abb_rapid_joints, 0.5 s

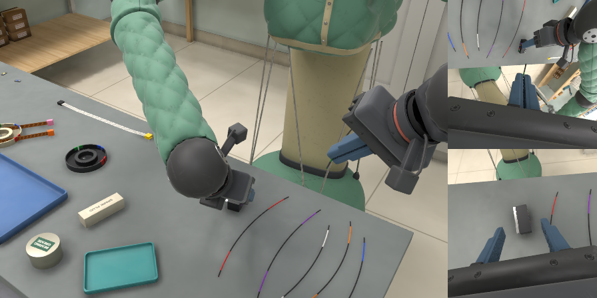R joints 89 5 -107 56 128 -105 45, 826 80 57, -67 -5 -74, -8 100 0, 62. L joints 78 47 -66 81 121 -93 -144, 858 267 228, -25 -63 -73, 9 -77 63, 1. Torso joints 591. Camera 1400 357 611, -72 -37 -58, -46 89 0
T_ROB_R: MoveAbsJ [89.3,5.4,-107.1,56.1,128.3,-105.2,45.3], vmax, fine, tool0;
T_ROB_R: g_MoveTo 62.5;
T_ROB_L: MoveAbsJ [77.6,46.9,-66.4,80.7,120.9,-92.7,-143.5], vmax, fine, tool0;
T_ROB_L: g_MoveTo 1.4;
Set_torso [591.2];

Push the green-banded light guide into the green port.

T_ROB_R: MoveAbsJ [88.1,5.8,-107.2,56.9,127.0,-103.9,44.9], vmax, fine, tool0;
T_ROB_L: g_MoveTo 3.7;
